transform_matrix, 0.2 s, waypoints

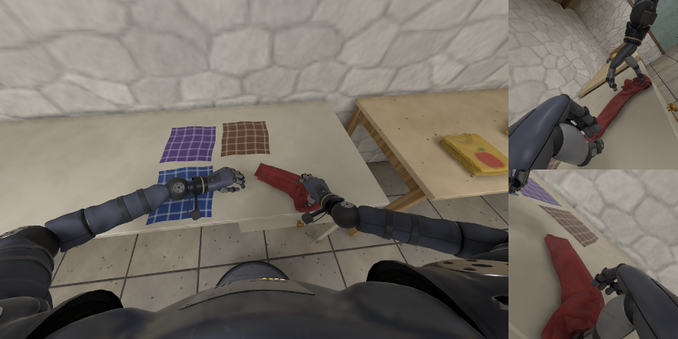R 421 -232 837, 30 6 -95, 94 18 30, 80, tips 15 -1 125, 21 93 126, 4 94 125, -13 92 122, -28 95 107. L 445 23 878, 17 -50 -85, -29 80 -53, 8, tips 15 -35 124, 21 -58 125, 4 -58 125, -12 -59 122, -28 -61 109. Base. Head -5 55. Camera 122 -6 1454, 57 -5 -82, -9 -100 0
right matrix: -0.189 0.935 0.299 0.421 0.982 0.180 0.059 -0.232 0.001 0.305 -0.952 0.837; gripper: 0.080; thumb: 0.015 -0.001 0.125; index: 0.021 0.093 0.126; middle: 0.004 0.094 0.125; ring: -0.013 0.092 0.122; little: -0.028 0.095 0.107
left matrix: -0.942 -0.287 0.175 0.445 -0.336 0.797 -0.501 0.023 0.004 -0.530 -0.848 0.878; gripper: 0.008; thumb: 0.015 -0.035 0.124; index: 0.021 -0.058 0.125; middle: 0.004 -0.058 0.125; ring: -0.012 -0.059 0.122; little: -0.028 -0.061 0.109
base: 0.000 0.000 0.000
head: -0.087 0.959

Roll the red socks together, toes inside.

right matrix: -0.174 0.961 0.213 0.419 0.985 0.169 0.040 -0.233 0.003 0.217 -0.976 0.834; gripper: 0.068; thumb: 0.015 0.004 0.125; index: 0.021 0.087 0.126; middle: 0.004 0.087 0.125; ring: -0.013 0.087 0.122; little: -0.028 0.089 0.109
left matrix: -0.939 -0.294 0.179 0.446 -0.344 0.795 -0.499 0.023 0.005 -0.530 -0.848 0.878
base: 0.000 0.000 0.001
head: -0.082 0.959
